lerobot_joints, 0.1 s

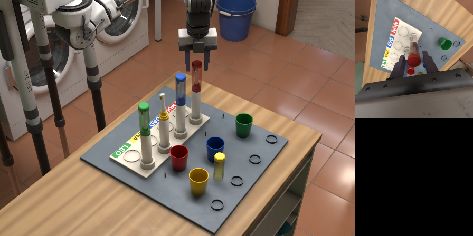R joints -75 107 72 113 67 99 8, 643 104 247, 0 0 -100, 77 63 0, 44. Torso joints 666. Base. Camera 1347 -955 1151, -45 61 -66, 81 59 -1
{"j1.pos": -74.9, "j2.pos": 106.6, "j3.pos": 72.0, "j4.pos": 113.3, "j5.pos": 67.3, "j6.pos": 98.9, "j7.pos": 7.8, "grip.pos": 40, "t1.pos": 666.3, "forward.pos": 0.0, "left.pos": 0.0, "turn_left.pos": 0.0}

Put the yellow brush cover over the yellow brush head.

{"j1.pos": -74.8, "j2.pos": 107.3, "j3.pos": 70.9, "j4.pos": 112.3, "j5.pos": 66.3, "j6.pos": 99.8, "j7.pos": 8.1, "grip.pos": 40, "t1.pos": 666.4, "forward.pos": -0.1, "left.pos": 0.2, "turn_left.pos": 0.0}
